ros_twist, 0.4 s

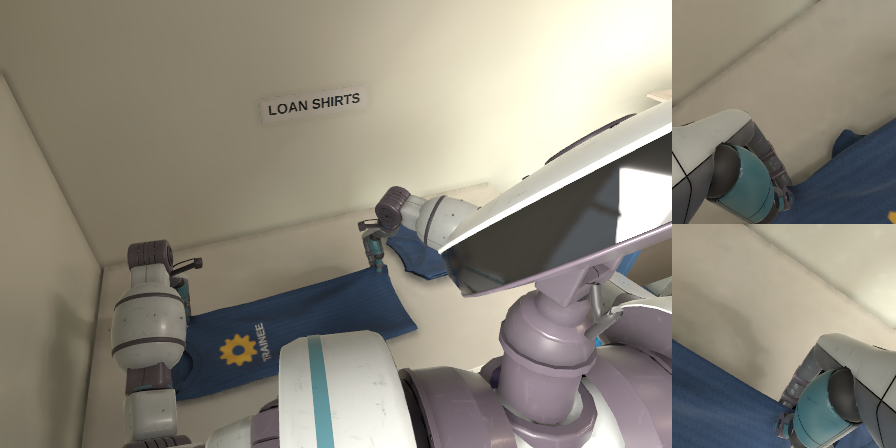R 759 -26 75, -35 -6 -93, 91 19 -36, 0, tips 20 50 152, 25 70 154, 5 69 153. L 642 534 74, -35 -8 -93, -91 -19 36, 0, tips 20 -53 151, 25 -71 154, 5 -67 153. Base. Camera -130 212 959, 78 -10 -62, -13 -99 -1

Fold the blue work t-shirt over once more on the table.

right_twist: {linear: {x: 0.066, y: 0.013, z: -0.048}, angular: {x: -0.02, y: 0.12, z: 0.00}}
right_gripper: {position: 0.000}
right_thumb: {thumb_x: 0.001, thumb_y: 0.002, thumb_z: -0.001}
right_index: {index_x: 0.000, index_y: 0.000, index_z: 0.000}
right_middle: {middle_x: 0.000, middle_y: 0.000, middle_z: 0.000}
left_twist: {linear: {x: 0.067, y: 0.015, z: -0.048}, angular: {x: -0.01, y: 0.13, z: 0.00}}
left_gripper: {position: 0.000}
left_thumb: {thumb_x: 0.000, thumb_y: 0.000, thumb_z: 0.000}
left_index: {index_x: 0.000, index_y: 0.000, index_z: 0.000}
left_middle: {middle_x: 0.000, middle_y: 0.000, middle_z: 0.000}
cmd_vel: {linear: {x: 0.000, y: 0.000}, angular: {z: 0.000}}
